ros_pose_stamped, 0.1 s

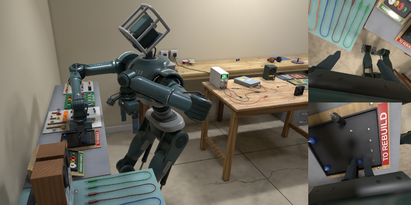R 430 -9 27, 1 0 -100, -97 26 -1, 21. L 283 289 232, 0 0 -100, 0 -100 0, 110. Base. Camera 647 1144 755, -45 -79 -41, -87 49 0
right_pose: {position: {x: 0.4297, y: -0.0087, z: 0.0268}, orientation: {x: -0.609, y: 0.793, z: -0.002, w: 0.002}}
right_gripper: {position: 0.0205}
left_pose: {position: {x: 0.2834, y: 0.2888, z: 0.2323}, orientation: {x: 1.000, y: 0.000, z: -0.002, w: 0.001}}
left_gripper: {position: 0.1100}
base: {forward: 0.0000, left: 0.0000, turn_left: 0.000}

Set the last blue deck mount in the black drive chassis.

right_pose: {position: {x: 0.4297, y: -0.0087, z: 0.0288}, orientation: {x: -0.609, y: 0.793, z: -0.003, w: 0.003}}
right_gripper: {position: 0.0275}
left_pose: {position: {x: 0.2837, y: 0.2885, z: 0.2325}, orientation: {x: 1.000, y: 0.000, z: -0.002, w: 0.001}}
base: {forward: -0.0001, left: 0.0001, turn_left: 0.000}
